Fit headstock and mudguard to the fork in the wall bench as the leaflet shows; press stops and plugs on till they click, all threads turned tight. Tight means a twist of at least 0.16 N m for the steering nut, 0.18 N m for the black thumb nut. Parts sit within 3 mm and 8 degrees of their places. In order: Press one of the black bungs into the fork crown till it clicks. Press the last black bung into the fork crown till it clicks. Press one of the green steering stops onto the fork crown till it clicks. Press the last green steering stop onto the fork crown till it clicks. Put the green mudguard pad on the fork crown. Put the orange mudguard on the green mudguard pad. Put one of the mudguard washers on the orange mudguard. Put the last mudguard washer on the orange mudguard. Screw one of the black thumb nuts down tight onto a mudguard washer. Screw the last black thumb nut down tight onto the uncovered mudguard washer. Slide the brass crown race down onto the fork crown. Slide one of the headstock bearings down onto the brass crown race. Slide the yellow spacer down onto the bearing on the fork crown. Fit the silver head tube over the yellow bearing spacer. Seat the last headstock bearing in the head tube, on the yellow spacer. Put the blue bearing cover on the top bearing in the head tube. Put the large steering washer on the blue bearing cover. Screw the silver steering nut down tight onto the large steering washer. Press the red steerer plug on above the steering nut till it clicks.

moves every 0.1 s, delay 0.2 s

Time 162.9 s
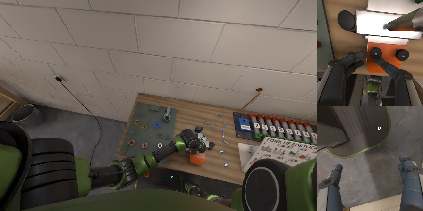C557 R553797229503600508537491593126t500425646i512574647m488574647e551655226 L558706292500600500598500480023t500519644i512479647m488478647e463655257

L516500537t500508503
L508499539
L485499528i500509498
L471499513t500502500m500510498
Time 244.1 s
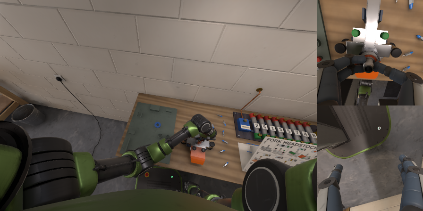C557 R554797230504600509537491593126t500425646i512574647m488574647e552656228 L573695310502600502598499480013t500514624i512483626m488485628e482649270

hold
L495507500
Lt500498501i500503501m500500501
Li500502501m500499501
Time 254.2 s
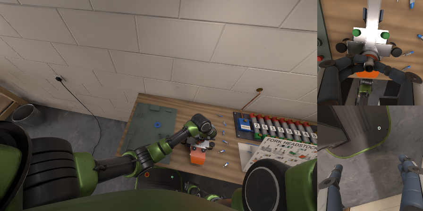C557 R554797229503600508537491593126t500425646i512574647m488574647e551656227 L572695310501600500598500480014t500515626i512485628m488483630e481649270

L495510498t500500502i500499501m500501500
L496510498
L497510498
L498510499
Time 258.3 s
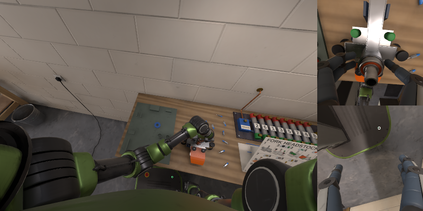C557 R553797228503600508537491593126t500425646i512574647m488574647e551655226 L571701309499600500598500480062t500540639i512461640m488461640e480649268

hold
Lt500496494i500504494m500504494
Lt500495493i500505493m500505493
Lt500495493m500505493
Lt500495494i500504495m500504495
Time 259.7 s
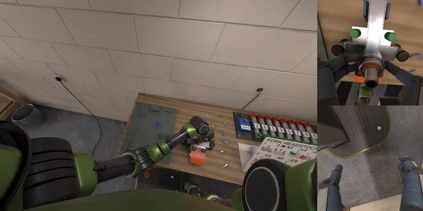C557 R553797228503600508537491593126t500425646i512574647m488574647e551655226 L571702309500600500598500480046t500535632i512472631m488472631e480649268

L498498500t500487493i500510496m500510496
L498496500
L498495500
L499494499m500509497
hold
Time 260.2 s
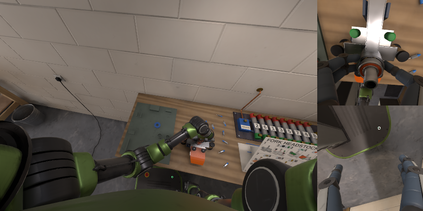C557 R553797228503600508537491593126t500425646i512574647m488574647e551655226 L571702309499600500598501480043t500532630i512472630m488473630e480649268

hold
hold
hold
hold
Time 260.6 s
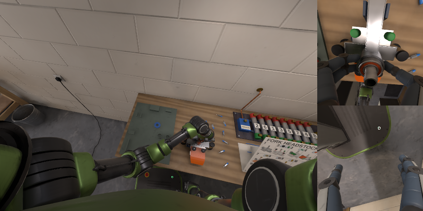C557 R553797228503600508537491593126t500425646i512574647m488574647e551655226 L571701309499600500598501480043t500532630i512472630m488473630e480649268

L499499500t500490496i500507498m500507498
L498501500t500497499i500503499m500502499
Lt500501500i500499500m500499500
L498501499t500502502i500498500m500498500
L499499499t500503504i500497500m500497500
Lt500504506i500496502m500496502
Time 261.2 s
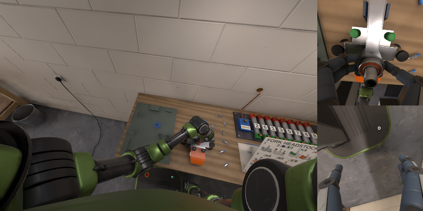C557 R553797228503600508537491593126t500425646i512574647m488574647e551655226 L571702309499600500598500480045t500534630i512472630m488472630e480649268

L499495499t500506509i500491508m500491508
L499490499t500503504i500493508
L499483499m500495506
L499477499t500499499
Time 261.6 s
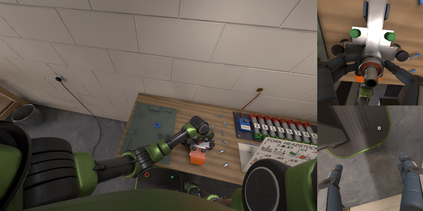C557 R553797228503600508537491593126t500425646i512574647m488574647e551655226 L571701309500600500598500480055t500538636i512467633m488467633e480649268

L499476499
L499478499
L499484499
L499490500
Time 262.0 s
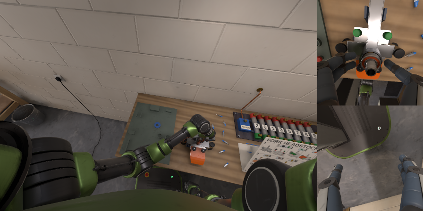C557 R553797228503600508537491593126t500425646i512574647m488574647e551655226 L571696309500600500598500480060t500539638i512462639m488462639e480649268

L499495500
hold
hold
L499499499
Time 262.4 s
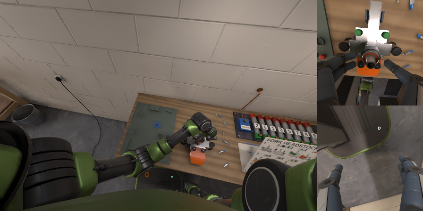C557 R553797228503600508537491593126t500425646i512574647m488574647e551655226 L571692309500600500598500480060t500539638i512462639m488462639e481649269

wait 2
Lt500492492i500508492m500508492
Lt500488492i500512492m500512492
Lt500489493i500511493m500511493
Lt500491497i500509497m500509497
Lt500494499
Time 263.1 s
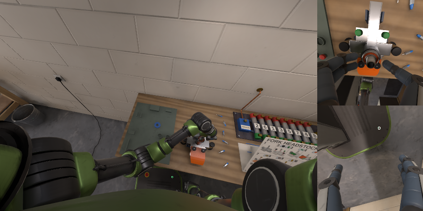C557 R553797228503600508537491593126t500425646i512574647m488574647e551655226 L571692309500600500598500480047t500533632i512469633m488469633e481649269

Lt500495500i500505500m500505500
Lt500495500i500505500m500505500
Lt500495500i500505500m500505500
Lt500498500i500501500m500501500
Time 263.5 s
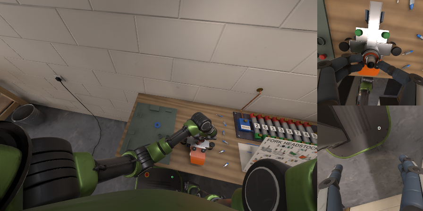C557 R553797228503600508537491593126t500425646i512574647m488574647e551655226 L571692309500600500598500480030t500524629i512477631m488477630e481649269

Lt500496498i500503499m500503499
Lt500498500i500501500m500501500
Lt500496498i500503499m500503499
Lt500494497i500505498m500504498
Lt500500501i500501500m500500501
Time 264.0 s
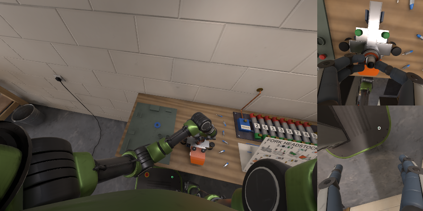C557 R553797228503600508537491593126t500425646i512574647m488574647e551655226 L571692309500600500598500480021t500519629i512482630m488482630e481649269

Lt500501501i500499501
hold
hold
hold
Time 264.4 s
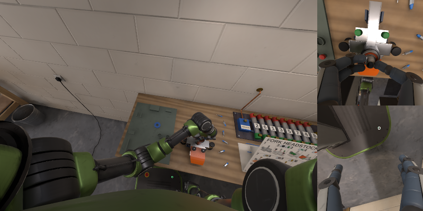C557 R553797228503600508537491593126t500425646i512574647m488574647e551655226 L571692309499600500598500480019t500519630i512483630m488483631e481648269

L499501499
hold
L499502499
Lt500499500
L499504499
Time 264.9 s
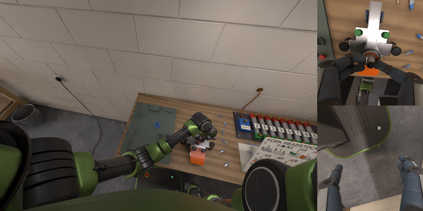C557 R553797228503600508537491593126t500425646i512574647m488574647e551655226 L571692309500600500598500480020t500519630i512483631m488482631e481649269

L499506499
L498510499
L498513500
L498516500
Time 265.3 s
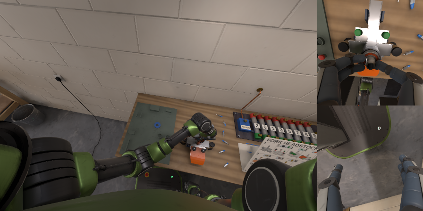C557 R553797228503600508537491593126t500425646i512574647m488574647e551655226 L571693309499600500598500480020t500519630i512483631m488482631e481649269

L497520500
L497522499
L497524499m500500501
L497522499t500501502
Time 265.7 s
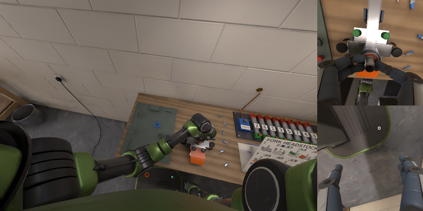C557 R554797229503600508537491593126t500425646i512574647m488574647e552656227 L572695310501600500598499480018t500518628i512483630m488482630e481649269

hold
L496514499t500501502i500500501m500500501
L496505499t500498500i500503500m500503500
L496500499t500495499i500505499m500505499
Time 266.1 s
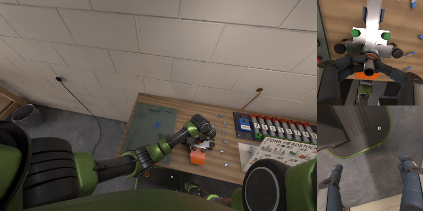C557 R554797229503600508537491593126t500425646i512574647m488574647e552656227 L573697310501600500598499480017t500517627i512482629m488483629e481649269

hold
L496499499
Lt500497500i500502500m500501500
Lt500499501i500500501m500500501
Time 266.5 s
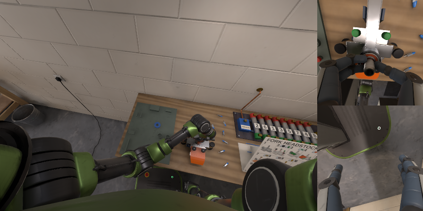C557 R553797228503600508537491593126t500425646i512574647m488574647e551655226 L572696309500600500598500480013t500515626i512486629m488486628e480649268

Lt500502502i500497502m500497502
hold
Li500499500m500499500
L498499500t500499499i500502499m500502499
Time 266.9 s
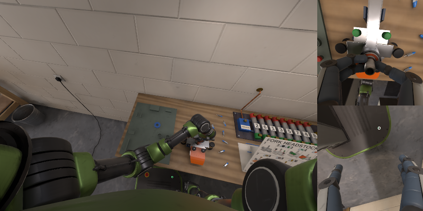C557 R553797228503600508537491593126t500425646i512574647m488574647e551655226 L571696309500600500598500480014t500517628i512486630m488486629e480649269

L498495500t500500499i500501498m500501498
L498488500t500502499i500499499m500498499
L495477501t500503500i500496500m500496500
L490465504t500507500i500491501m500491501
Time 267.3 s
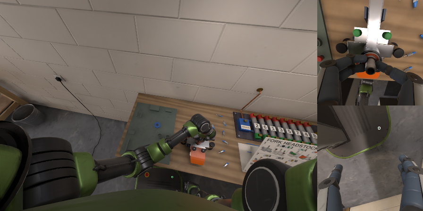C557 R553797228503600508537491593126t500425646i512574647m488574647e551655226 L571696309500600500598500480016t500518629i512485629m488485629e480649269

L478466510500500499500t500518505i500483505m500483505
L462478518500500498500t500521507i500483506m500483506
L448494524t500512505
L440506529500500497500t500503501
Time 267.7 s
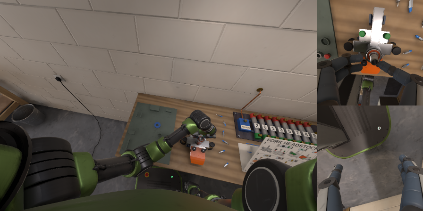C557 R553797228503600508537491593126t500425646i512574647m488574647e551655226 L568687311500600500598500480039t500530631i512474632m488474632e480649269

L436514530t500498500
L436518531499500497500
L436520530t500499500
L437522530499500497500
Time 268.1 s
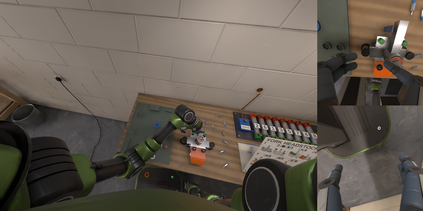C557 R553797228503600508537491593126t500425646i512574647m488574647e551655226 L551688319503600499598497480055t500537634i512465635m488465635e470652268

L438523530
L438524530500500497500
L439525529500500497500
L439527529
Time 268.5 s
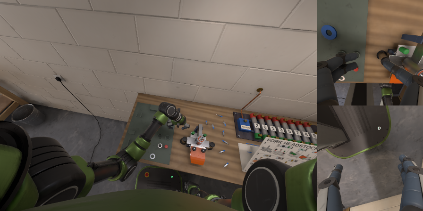C557 R553797228503600508537491593126t500425646i512574647m488574647e551655226 L534694328506600498598494480055t500537634i512465635m488465635e461654265

L440529528500500498500
L441531528500500498500
L447532525500500497500
L456532521
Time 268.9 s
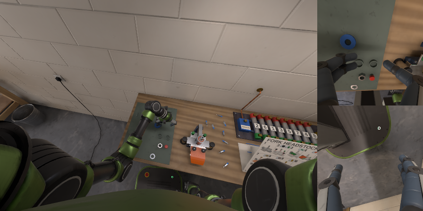C557 R554797228503600508537491593126t500425646i512574647m488574647e551655226 L513703338509600498598491480055t500537634i512465635m488465635e456655264

L469528514
L482523508500500500500
L492517503
L497511500
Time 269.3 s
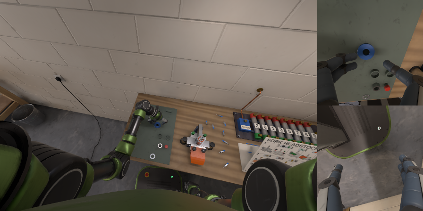C557 R554797228503600508537491593126t500425646i512574647m488574647e552655226 L500713344512599498597488480055t500537634i512465635m488465635e453655266

L499506499500500500500
L500503499
hold
hold
